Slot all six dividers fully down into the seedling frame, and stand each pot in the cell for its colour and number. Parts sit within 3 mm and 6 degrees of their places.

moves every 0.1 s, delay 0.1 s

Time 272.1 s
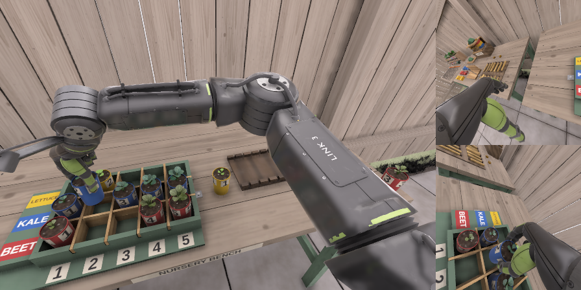C538 R424582325500600500414500550045t516516625i521576625m504576626r490540566l478539560e520535328 L360560255500600500586500450096t515512623i521394624m504394625r487393622l472396602e375552178 E475538

hold
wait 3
R502498500
R504498500
hold
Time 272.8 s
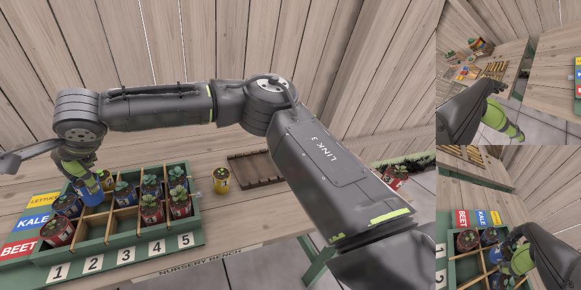C538 R424583325500600500414500551045t516516625i521576625m504576626r490540566l478539560e521536328 L360560255500600500586500450096t515512623i521394624m504394625r487393622l472396602e375552178 E475538

hold
hold
hold
hold
hold
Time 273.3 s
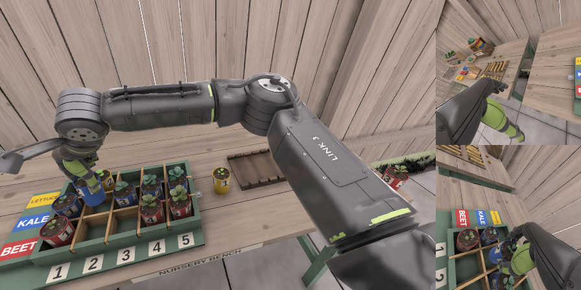C538 R424583325500600500414500551045t516516625i521576625m504576626r490540566l478539560e521536329 L360560255500600500586500450096t515512623i521394624m504394625r487393622l472396602e375552178 E475538

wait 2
R501506498
R501514497
R502521498e498507501
R502524500
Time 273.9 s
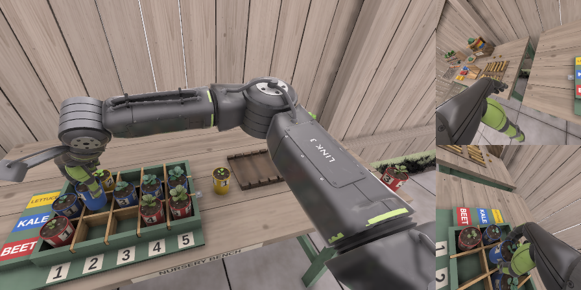C538 R424587324500600500414500551045t516516625i521576625m504576626r490540566l478539560e521537329 L360560255500600500586500450096t515512623i521394624m504394625r487393622l472396602e375552178 E475538

R502520500
R501514499
R501508500
R501506499
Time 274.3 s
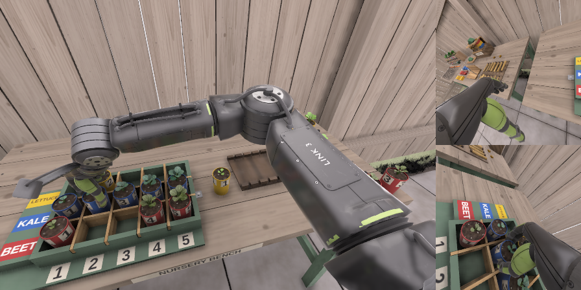C538 R425595324500600500414500551045t516516625i521576625m504576626r490540566l478539560e521541329 L360560255500600500586500450096t515512623i521394624m504394625r487393622l472396602e375552178 E475538

R501503500
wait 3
Rt500502500i500499500m500499500
Rt499500500i500499500m500499500
Rt500498500i500502500m500502500
Rt500496500i500505500m500505500
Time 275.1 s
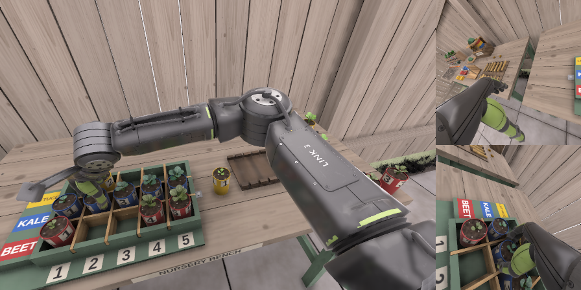C538 R424597325500600500414500551045t516516625i521576625m504576626r490540566l478539560e521542330 L360560255500600500586500450096t515512623i521394624m504394625r487393622l472396602e375552178 E475538

Rt500493500i500508500m500509500
Ri501506500m501507499
Rt499497499i502503500m502504499
Rm502501500
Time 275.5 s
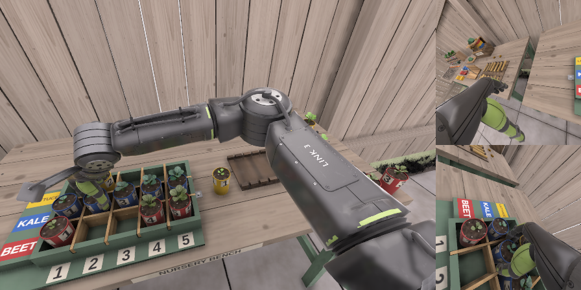C538 R424597325500600500414500551059t516509625i522583625m504584626r490540566l478539560e521542330 L360560255500600500586500450096t515512623i521394624m504394625r487393622l472396602e375552178 E475538

Ri501501500
hold
hold
R502490499t500497500i500504500m500503499
R502480499
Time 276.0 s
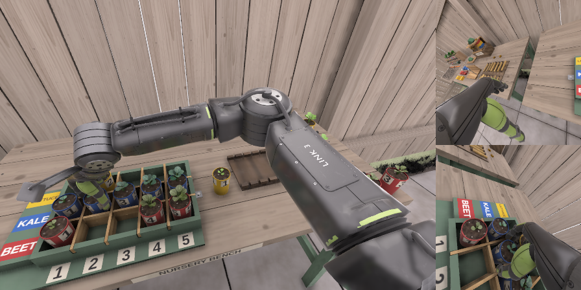C538 R425597324500600500414500551061t515509624i523584625m506585626r490540566l478539560e521542330 L360560255500600500586500450096t515512623i521394624m504394625r487393622l472396602e375552178 E475538

R503468500m500502500
R508461501
R523465505e521480502
R539475510
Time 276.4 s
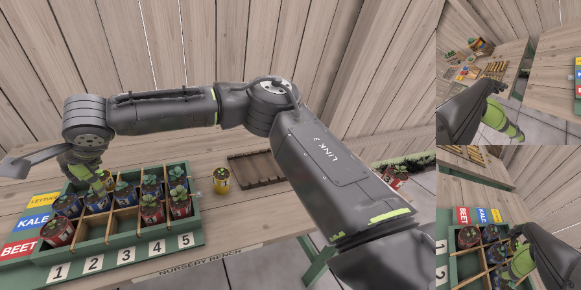C538 R427583325500600500414500550067t515506624i523588625m506588625r490540566l478539560e523537329 L360560255500600500586500450096t515512623i521394624m504394625r487393622l472396602e375552178 E475538

R549487514
R552496514
R552499514e550503504
R551499514e549502500
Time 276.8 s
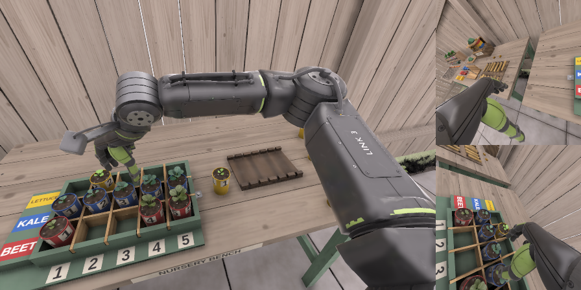C538 R447579331500600500414500551067t515506624i523588625m506588625r490540566l478539560e541534332 L360560255500600500586500450096t515512623i521394624m504394625r487393622l472396602e374552178 E475538

R551499514e551505497
R551499514e551507494
R552499514e549507490
R552499515
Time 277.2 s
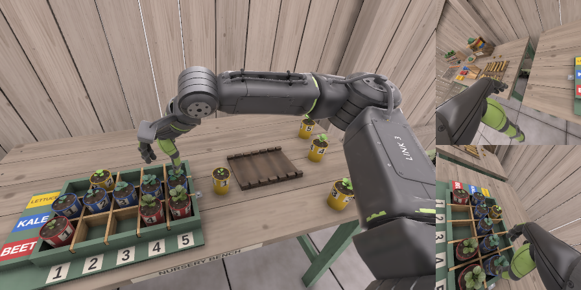C538 R469579337500600500414500551067t515506624i523588625m506588625r490540566l478539560e564537331 L360560255500600500586500450096t515512623i521394624m504394625r487393622l472396602e374552178 E475538

R552500514
R550500514
R546501513500500500500
R540503511
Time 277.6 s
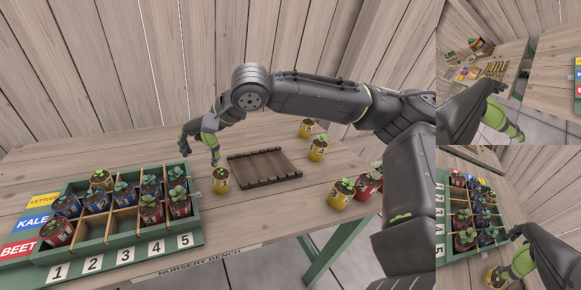C538 R491579343500600500414500551067t515506624i523588625m506588625r490540566l478539560e585541324 L360560255500600500586500450096t515512623i521394624m504394625r487393622l472396602e374552178 E475538

R527507508
R515510505
R506507502
hold
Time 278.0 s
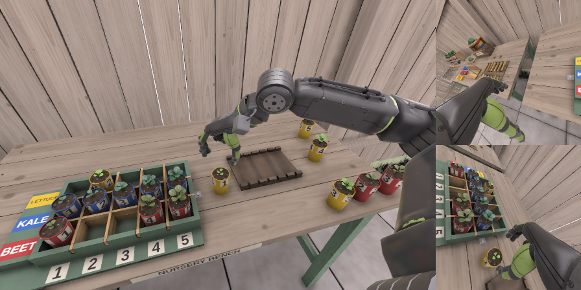C538 R501582346500600500414500551067t515506624i523588625m506588625r490540566l478539560e595545318 L360560255500600500586500450096t515512623i521394624m504394625r487393622l472396602e374552178 E475538

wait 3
R500500500
hold
R500500500
hold
hold
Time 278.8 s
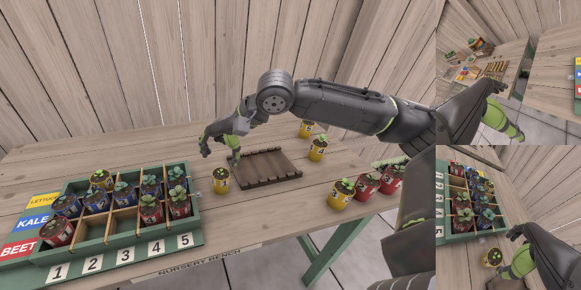C538 R501583346500600500414500551067t515506624i523588625m506588625r490540566l478539560e595546318 L360560255500600500586500450096t515512623i521394624m504394625r487393622l472396602e374552178 E475538

R502505499
R504513497
R504521498e506504496
R502526499
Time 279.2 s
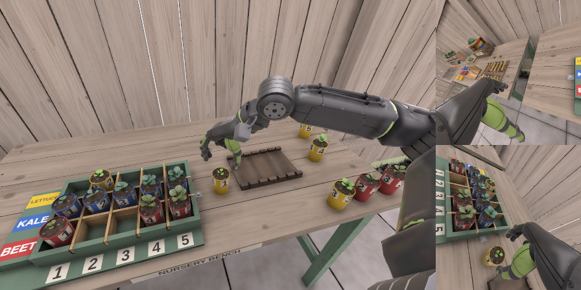C538 R502587345500600500414500551067t515506624i523588625m506588625r490540566l478539560e596547317 L360560255500600500586500450096t515512623i521394624m504394625r487393622l472396602e374552178 E475538

R501524500
R500521500
R500515500
R501510499
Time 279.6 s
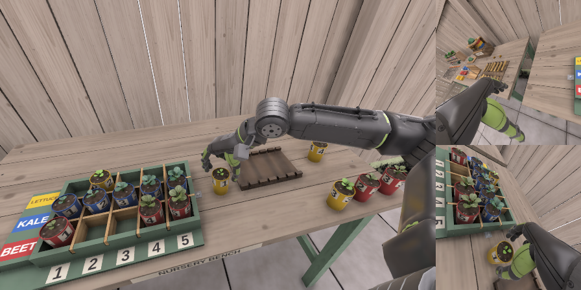C538 R502597345500600500414500551067t515506624i523588625m506588625r490540566l478539560e597549317 L360560255500600500586500450096t515512623i521394624m504394625r487393622l472396602e374552178 E475538

R501504500
hold
R500500500
hold
Rt501509501i498496500m498496500
hold
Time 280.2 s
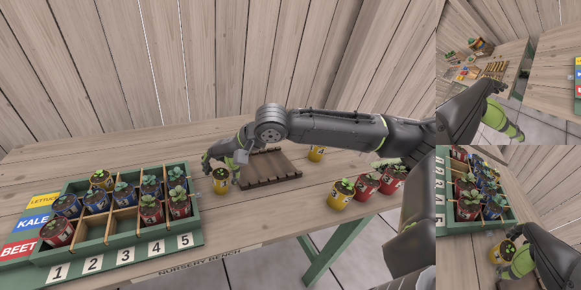C538 R502599345500600500414500551067t515506624i523588625m506588625r490540566l478539560e597550317 L360560255500600500586500450096t515512623i521394624m504394625r487393622l472396602e374552178 E475538

Rt501509500i499496500m498496500
Rt501507500i500497500m499497500
Ri500497500m500497500
Ri500497500m500497500
